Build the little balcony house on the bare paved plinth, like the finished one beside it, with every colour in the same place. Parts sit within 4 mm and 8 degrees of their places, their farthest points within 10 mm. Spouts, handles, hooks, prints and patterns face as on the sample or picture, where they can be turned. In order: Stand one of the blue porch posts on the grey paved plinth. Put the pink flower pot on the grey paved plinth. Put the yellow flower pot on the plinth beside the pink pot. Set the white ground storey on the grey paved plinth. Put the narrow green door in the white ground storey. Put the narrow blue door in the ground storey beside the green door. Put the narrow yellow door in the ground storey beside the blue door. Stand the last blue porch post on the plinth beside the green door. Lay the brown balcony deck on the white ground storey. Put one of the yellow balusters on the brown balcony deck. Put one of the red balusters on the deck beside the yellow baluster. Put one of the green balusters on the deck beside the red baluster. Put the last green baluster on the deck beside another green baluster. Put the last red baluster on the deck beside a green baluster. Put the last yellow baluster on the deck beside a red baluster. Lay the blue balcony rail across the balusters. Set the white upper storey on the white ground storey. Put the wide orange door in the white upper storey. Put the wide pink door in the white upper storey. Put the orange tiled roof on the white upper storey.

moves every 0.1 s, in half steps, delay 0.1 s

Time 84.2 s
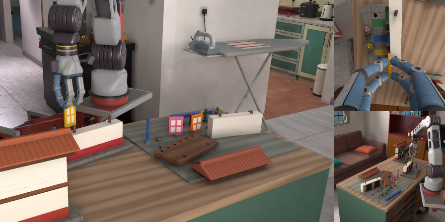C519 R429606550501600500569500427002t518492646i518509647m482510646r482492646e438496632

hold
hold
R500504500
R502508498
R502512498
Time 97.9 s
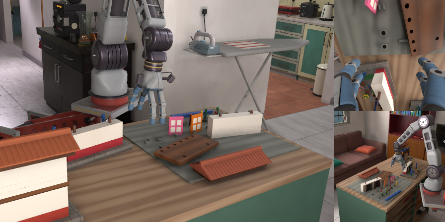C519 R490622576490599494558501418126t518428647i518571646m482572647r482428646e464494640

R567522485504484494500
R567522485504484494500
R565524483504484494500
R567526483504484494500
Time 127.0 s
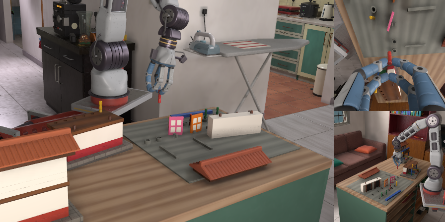C519 R489603592479597488552500415005t519491646i518512646m482504644r482492644e454488662

R405466457
R403468463498502502500
R399470467
R398470471500502502500
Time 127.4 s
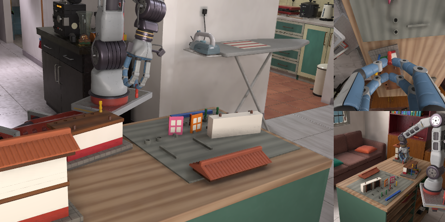C519 R469596584479597487551500414005t519491646i518512646m482504644r482492644e448487666

R396478477500502500500
R395488484500502500500
R401506489500502502500
R415528492
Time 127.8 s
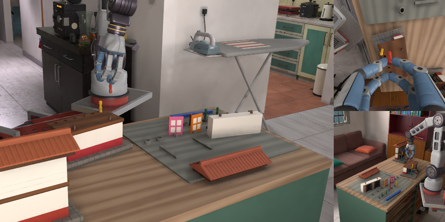C519 R447594580480597488550500413005t519491646i518512646m482504644r482492644e444486669

R437550492500502502500
R459564491
R479562491
R492550495
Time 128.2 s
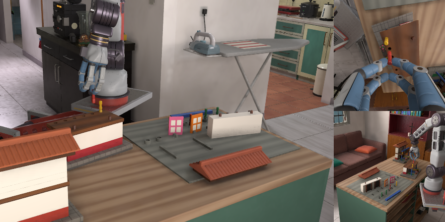C519 R438604579479597489549500413005t519491646i518512646m482504644r482492644e444487664

R498530498
R500514500
hold
R502500500
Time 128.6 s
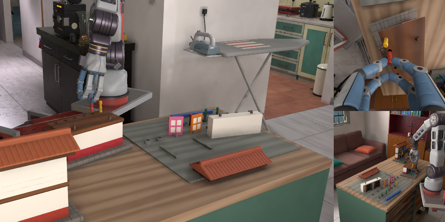C519 R437609578479597488549500413005t519491646i518512646m482504644r482492644e445487659

hold
hold
R500504498
R502508498
R502512500
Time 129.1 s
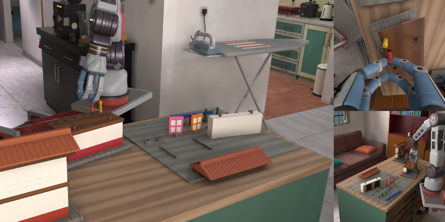C519 R437610578479597488549500413005t519491646i518512646m482504644r482492644e445487658

R500512500
R498512500
R500512500
R500512500
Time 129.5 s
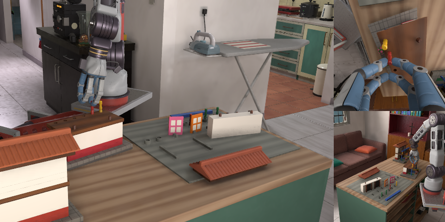C519 R437612578479597488549500413005t519491646i518512646m482504644r482492644e445488656

R500510500
hold
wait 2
R500500500t500504499i500494498m500496499r500504499
R500498500t500501500i500499500m500499500r500501500
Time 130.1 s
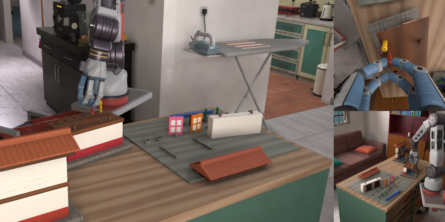C519 R437614578479597488549500413005t519491646i518512646m482504644r482492644e445488655

Rt500499500i500501500m500501500r500499500
hold
Rt500499499i500501499m500501499r500499499
R500498500i500501500m500501500r500499500
R500488500t500495500i500505500m500505500r500495500
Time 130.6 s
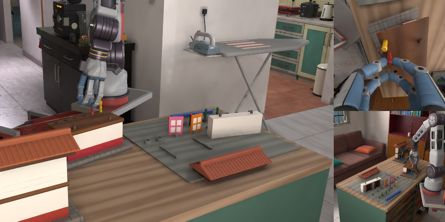C519 R437613578479597488549500413009t519489646i518514646m482505644r482490644e445488655

R502478500t500493500i500507500m500511501r500492501
R504470502t500493501i500506501m500511502r500492502
R510468505i500503501m500509502
R527468510i500500501
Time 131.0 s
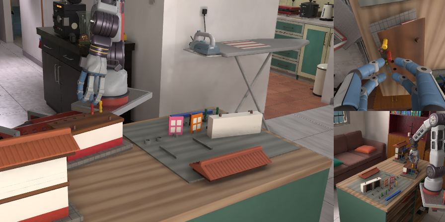C519 R438610578479597488549500413021t519482646i518520646m482514645r482484645e445487658

R547472513i500499500m500503501r500498501
R575484511500498500500
R597494509
R607506514500498500500
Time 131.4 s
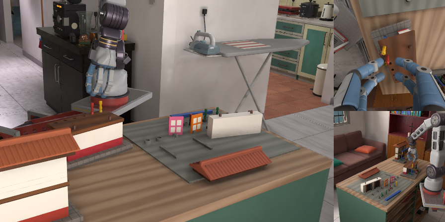C519 R447604580479597488549500413023t519481647i518520647m482519646r482481647e446487663

R610512520500498500500
R608518526
R607522532500498498500
R605520539500496498500
